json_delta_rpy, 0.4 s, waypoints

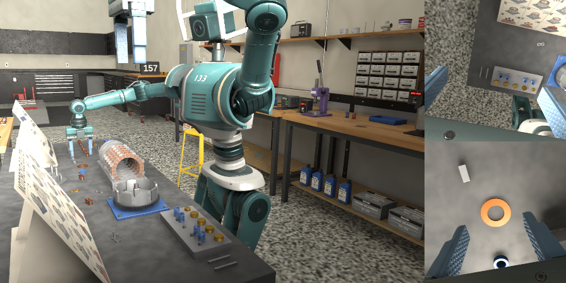R 433 -532 944, -1 -2 -100, -100 1 1, 66. L 435 408 1360, 0 0 -100, 0 -100 0, 110. Base. Camera 597 1036 1355, -46 -86 -23, -88 47 1

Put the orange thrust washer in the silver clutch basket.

{"right": {"position": {"x": -0.8, "y": 1.3, "z": -51.2}, "rotation": {"roll": 2.9, "pitch": -1.7, "yaw": -0.3}}, "left": {"position": {"x": 0.1, "y": -0.1, "z": 0.1}}, "base": {"forward": -0.1, "left": 0.0, "turn_left": 0.0}}
